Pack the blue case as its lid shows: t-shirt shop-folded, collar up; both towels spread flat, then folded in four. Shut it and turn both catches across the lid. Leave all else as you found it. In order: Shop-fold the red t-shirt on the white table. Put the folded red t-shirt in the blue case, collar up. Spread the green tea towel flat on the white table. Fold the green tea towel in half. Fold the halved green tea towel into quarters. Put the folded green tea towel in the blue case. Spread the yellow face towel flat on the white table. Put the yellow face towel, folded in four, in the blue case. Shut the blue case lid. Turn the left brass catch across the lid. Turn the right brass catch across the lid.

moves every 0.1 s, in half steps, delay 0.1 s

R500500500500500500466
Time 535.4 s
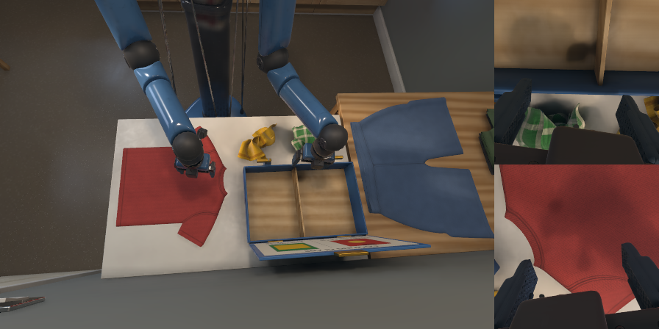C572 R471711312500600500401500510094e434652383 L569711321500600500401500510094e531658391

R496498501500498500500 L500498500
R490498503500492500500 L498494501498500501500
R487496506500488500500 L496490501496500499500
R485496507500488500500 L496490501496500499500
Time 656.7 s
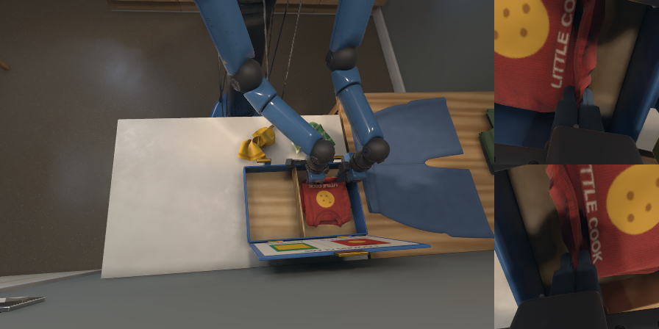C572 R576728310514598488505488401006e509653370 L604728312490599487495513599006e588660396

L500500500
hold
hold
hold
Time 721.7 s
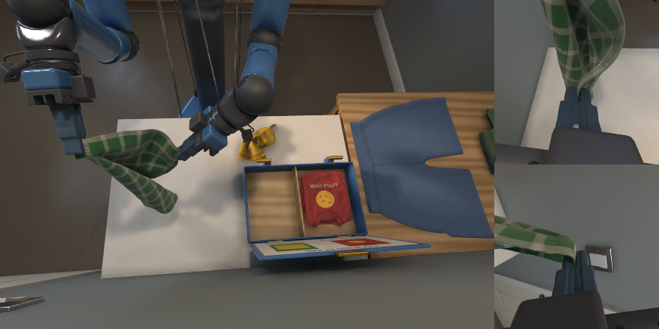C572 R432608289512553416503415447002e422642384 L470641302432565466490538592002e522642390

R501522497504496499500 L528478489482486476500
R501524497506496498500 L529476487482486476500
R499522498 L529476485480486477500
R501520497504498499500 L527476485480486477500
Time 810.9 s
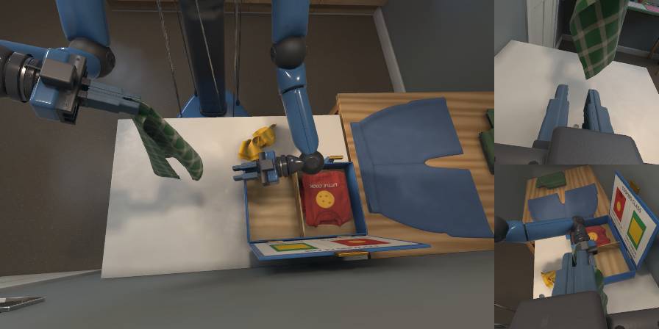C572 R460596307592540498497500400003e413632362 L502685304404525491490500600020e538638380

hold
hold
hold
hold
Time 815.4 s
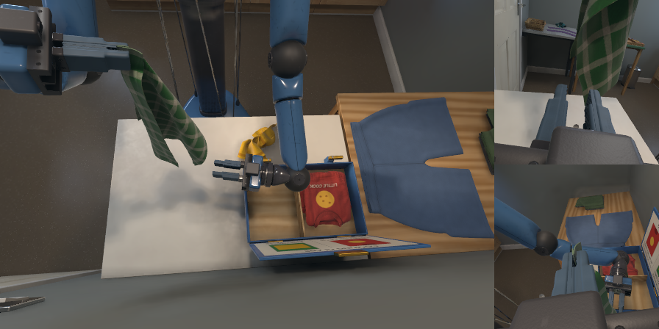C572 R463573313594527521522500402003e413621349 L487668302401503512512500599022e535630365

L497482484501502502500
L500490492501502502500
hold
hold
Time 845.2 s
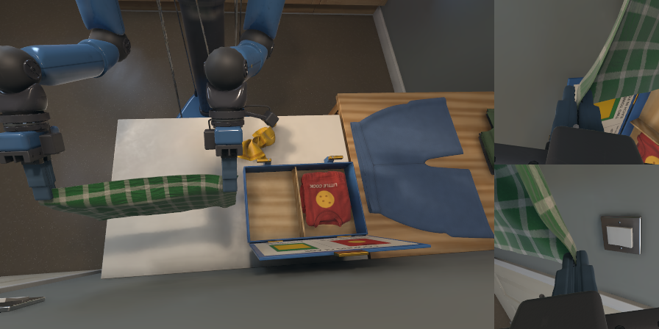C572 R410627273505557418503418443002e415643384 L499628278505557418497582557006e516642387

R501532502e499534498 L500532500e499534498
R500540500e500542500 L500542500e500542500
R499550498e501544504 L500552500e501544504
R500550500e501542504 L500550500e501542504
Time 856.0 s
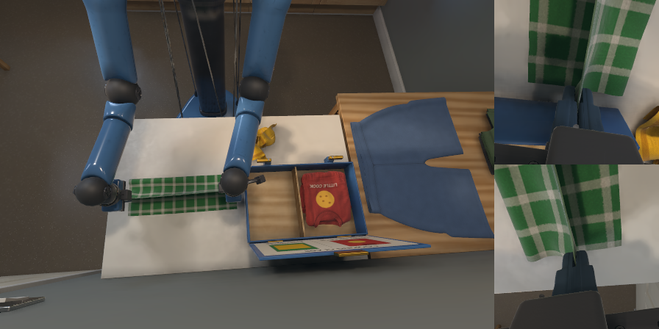C572 R410724290499599512506512401002e416670363 L501724298499599512494488599006e517670369

R499520484513500500500 L499520484513500500500
R500518485511500501500 L500518485511500501500
R500518487509500501500 L502516487509500501500
R501514489509500501500 L503516491509500501500
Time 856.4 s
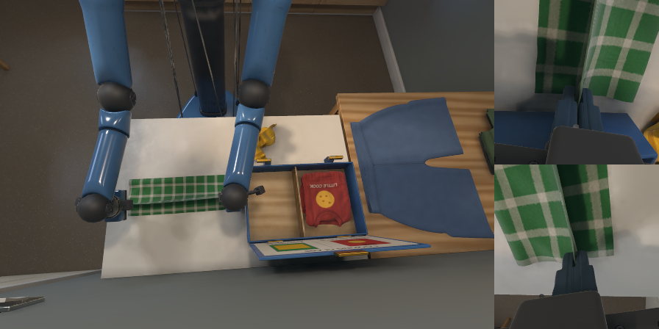C572 R410729286499598522506522403002e416663353 L501729294499598522494478597006e516663360

R501512491509500501500 L501514491506500500500
R500510494506500500500 L500510494506500500500
R501506496
L500500500
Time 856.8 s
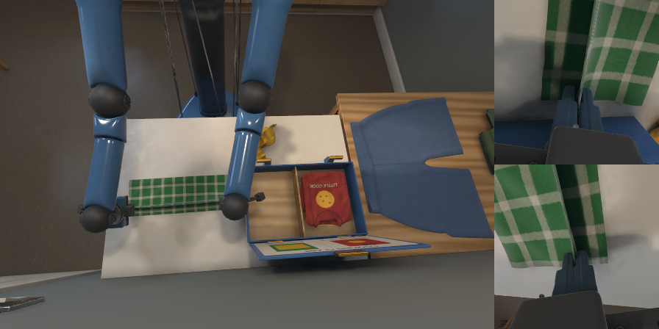C572 R411732284498596528506528404002e416655345 L502732292498596528494472596006e516656352

hold
hold
L500500500
R498500501500500500518 L500500500500500500515
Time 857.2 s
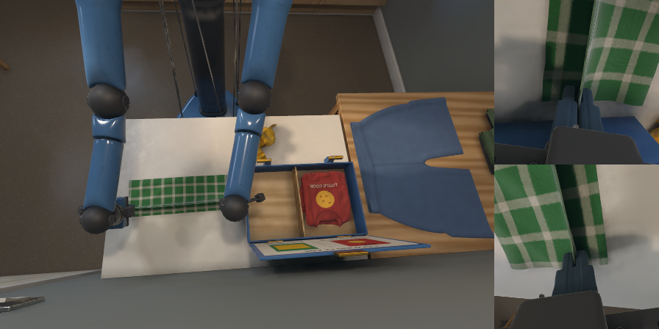C572 R411732284499596528506528404002e416654345 L502732292498596528494472596006e516655352

hold
hold
R501498502
hold
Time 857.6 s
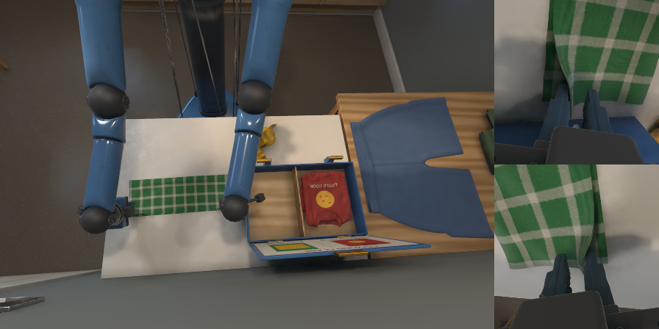C572 R410732284499596528506528404020e416655345 L502732292498596528494472596021e516655352

hold
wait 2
L499500498
R500500494496500499500 L500500494496500499500
R500500487490500501500 L502498485489500499500
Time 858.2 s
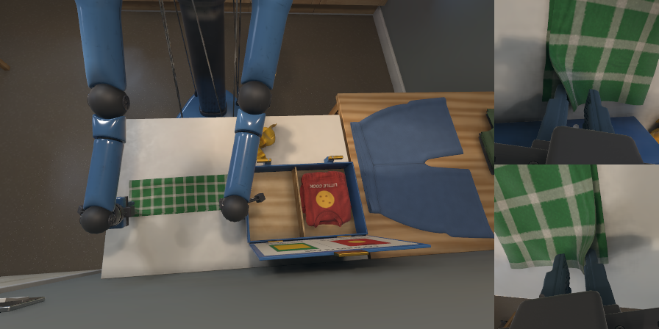C572 R411732284499596528506528404020e416655345 L502732292498596528494472596021e516655352

R501498483485500500500 L502500480485500500500
R502496479483500499500 L503498476481500500500
R503496476479500498500 L500496475479500498500
R500494475477500499500 L499494475479500498500
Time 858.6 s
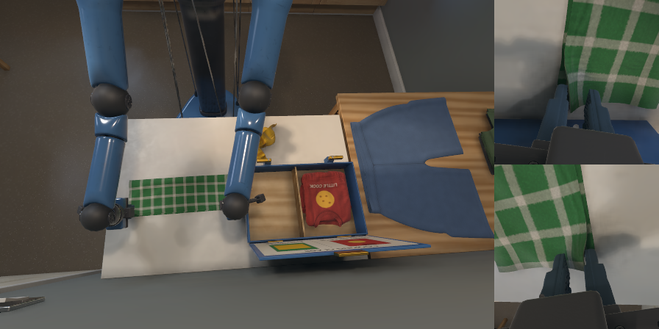C572 R411732280499598518506518402020e416658348 L502732288499598518494482598021e516658355

R499490484481500500500 L499488484481500500500
R500482492485500498500 L499482490485500498500
R499476498489500499500 L498476494489500499500
R498474501491500499500 L497474497489500499500
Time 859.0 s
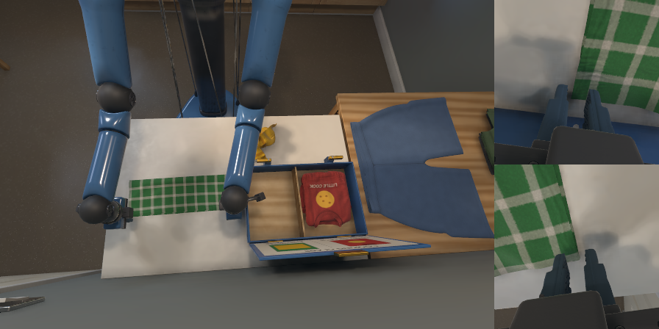C572 R411729276500600503506503400020e416664354 L502729284500600504494496600021e516663360

R500474500491500499500 L497474497491500499500
R500478500494500500500 L498480501494500500500
R500488500 L497488499
hold
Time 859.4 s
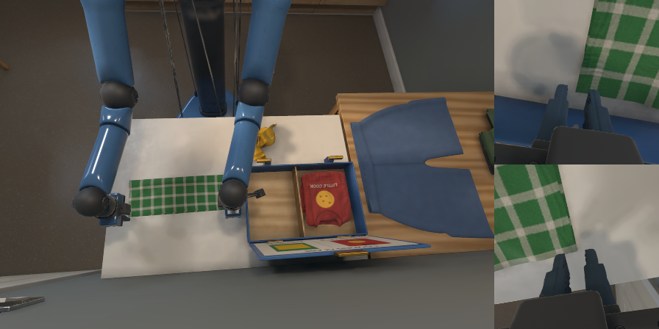C572 R411724276500600497506497400020e416667358 L501724283500600497494503600021e516666363

L500500500
hold
L499498503500498500537
R499496503 L494496502500494500500
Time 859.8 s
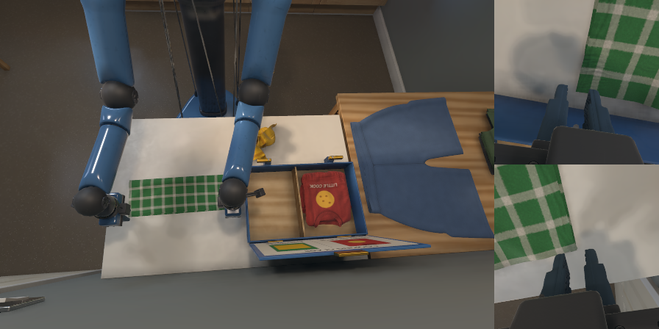C572 R411724276500600497506497400020e416667358 L501724283500600497494503600021e516666363

R499492503498500501500 L490492503500490500500
R497490503 L487488506500486500500
R497488505497500499500 L485488507500484500500
R495486506496500499500 L483486507498482501500
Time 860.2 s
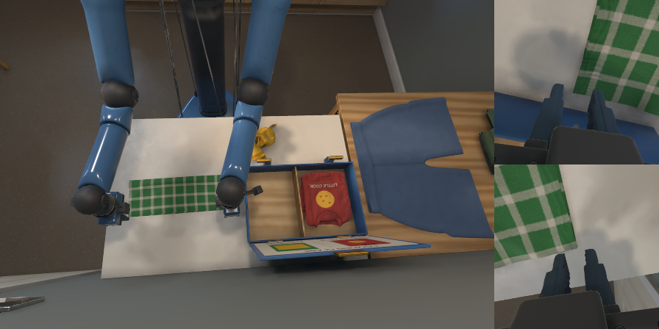C572 R410723277500600496506496400020e416667359 L499722284500600497487503599037e515666364

R495484506 L480486508499478503500
R496484508497500499500 L478484509499476503500
R497484509496500499500 L475484508498474501500
R495482510 L473484508498472501500
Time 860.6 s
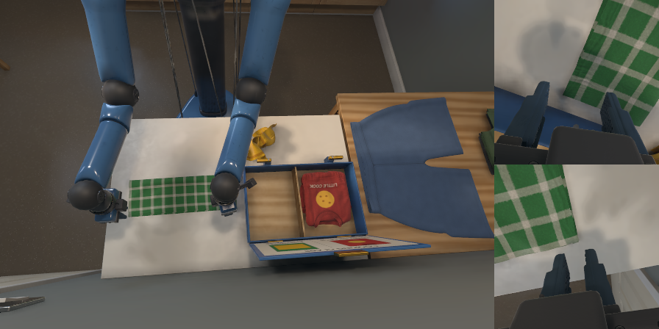C572 R410719278501600494506494400020e415669361 L495719285500600496471504596058e514667365

R495482510496500501500 L472484511499470503500
R493480511496500499500 L470484511499468503500
R493480511496500499500 L468486512501468502500
R492480513496500499500 L466490511498466501500
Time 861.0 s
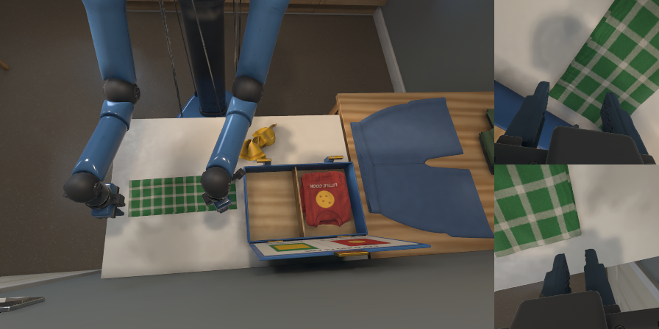C572 R408715280501600490506490401020e415671364 L489716288500600494450505586058e512668367

R492482515496500499500 L466492511498464501500
R492482515494500500500 L464496513501466502500
R492484515494500500500 L466498513501466502500
R490484516494500500500 L464500513501466502500
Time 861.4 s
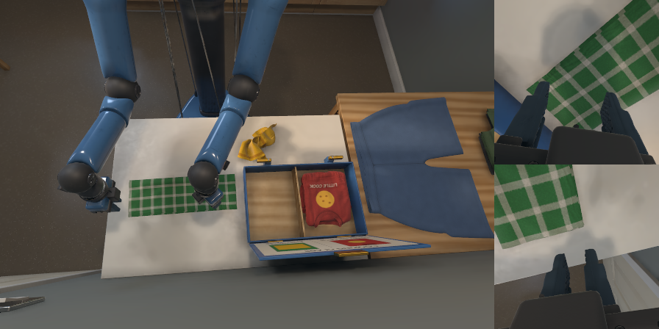C572 R407711283501599486506486401020e414674368 L481714290501600494429505570058e508667368

R490482516494500500500 L464500513503466501500
R491484518494500500500 L464500513503468501500
R489484518494500500500 L466500511503468501500
R489486518494500500500 L466502511503468501500
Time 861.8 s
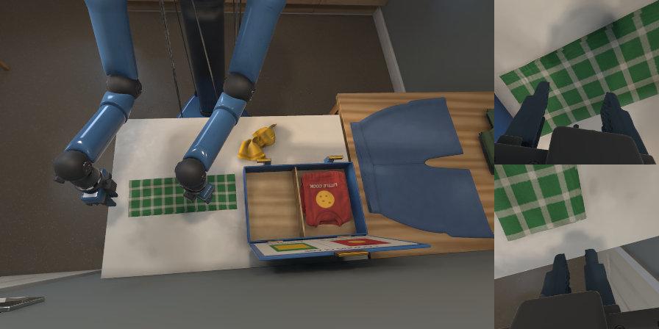C572 R404708287501598481506481402020e414676373 L473714293501600495413503550058e505667368

R491486518494500500500 L466502513503470501500
R491488519494500500500 L466504513503472501500
R489488518494500500500 L468504512503472501500
R489490518496500499500 L471506509503474501500
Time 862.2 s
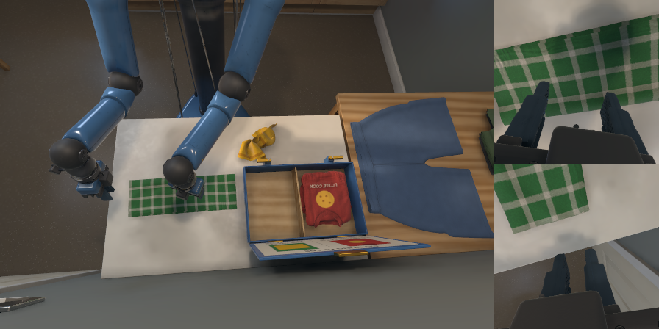C572 R402705291501597476506476403020e414678378 L466715295501600498404502528058e501665368

R490490516496500499500 L473506508501476502500
R492492515496500499500 L475506508501476502500
R492492515496500499500 L476506510503480501500
R492492513496500499500 L480506508503482501500
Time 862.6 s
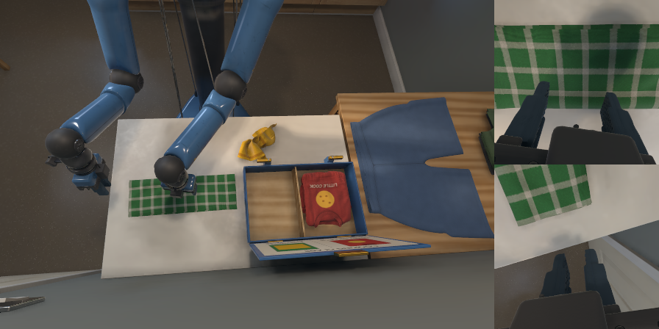C572 R400703294502596472505472404020e413680382 L460717297501600499400501509058e498664367

R493496513 L483506505501484502500
R495496510498500501500 L485506505500486500500
R496496508498500501500 L487506504500490500500
R497498505 L492504502500494500500
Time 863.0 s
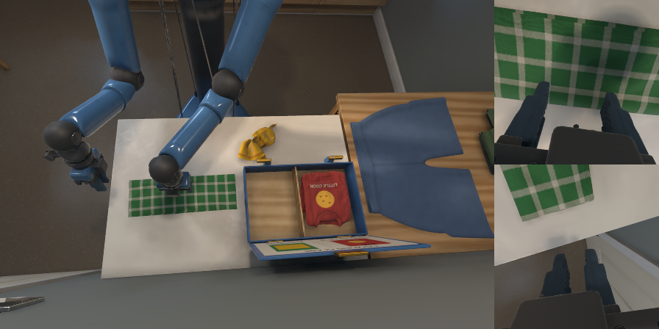C572 R399701297502595470505470405020e413681385 L456718299500600500400500496058e496663367

hold
hold
hold
hold
L500510500
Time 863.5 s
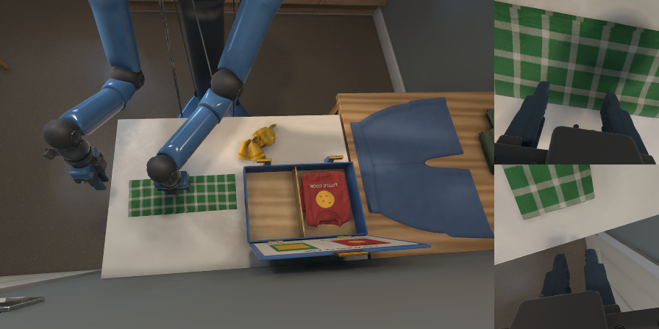C572 R398701298502595470505470405020e413681385 L455719299500600500400500494058e496663367

L498522501
L498534501500498500500
L498542501
L498546501501498502500
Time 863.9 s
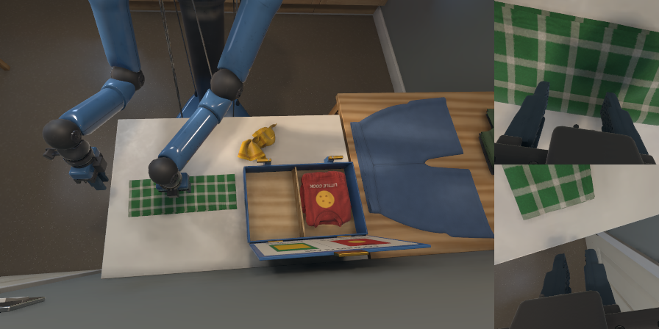C572 R398701298502595470505470405020e413681385 L454725299500600500400500493058e495662367

L498544501
L500536500
L500526500
L500514500
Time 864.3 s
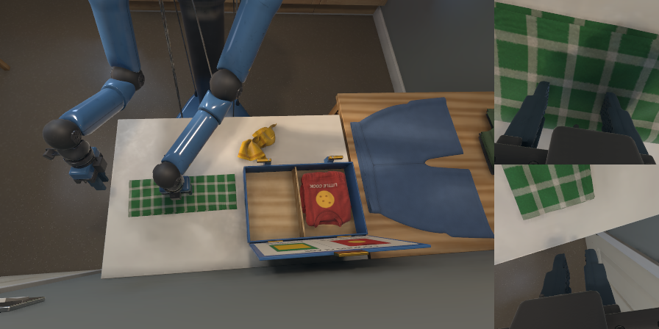C572 R398701298502595470505470405020e413681385 L454734299500600501400500492058e495661366

hold
hold
hold
L500504500
L500508500
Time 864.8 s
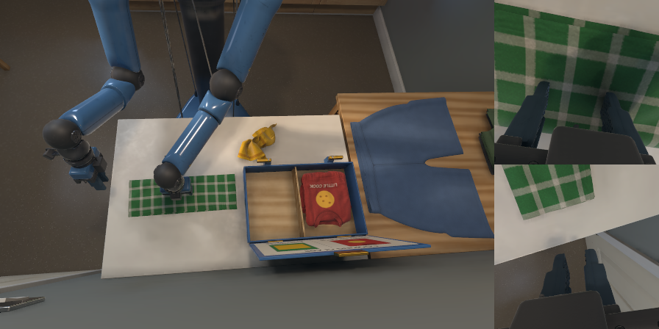C572 R398701298502595470505470405020e413681385 L454735299499600501400500492058e495661366

L500508500
L500508500
hold
hold
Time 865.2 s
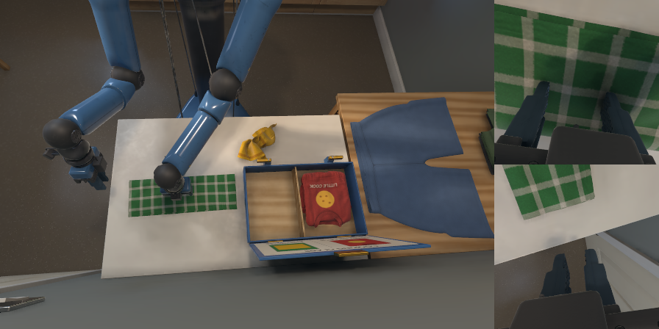C572 R398701298502595470506470405020e413681385 L454736299500600500400500492058e495661365

L501508502500500500500
hold
hold
L501508502500500500492
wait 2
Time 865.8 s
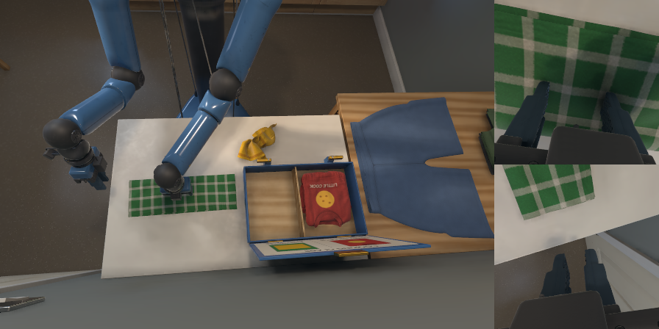C572 R398701298502595470506470405020e413681385 L454736299500600500400500492058e495661366

hold
hold
L501510502502500499492
hold
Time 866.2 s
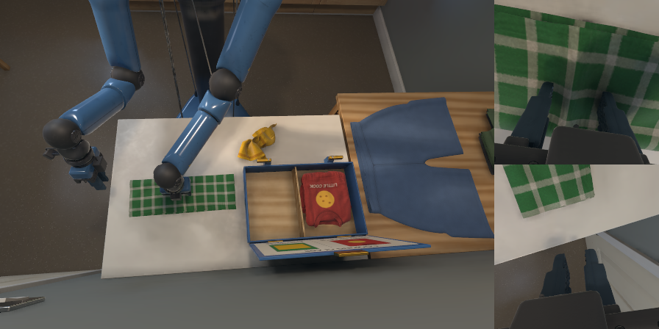C572 R398701298502595470505470405020e413681385 L454736299500600500400500492044e495661366

L503508501500500500492
hold
L503510501500500500492
hold
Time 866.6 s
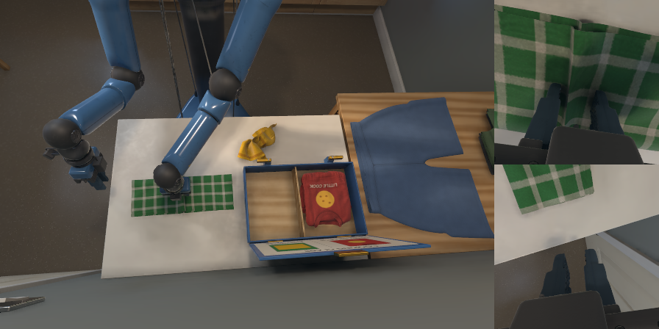C572 R398701298502595470505470405020e413681385 L454736299500600500400500492029e494661366

L503510503502500499492
hold
L501508504502500499492
hold
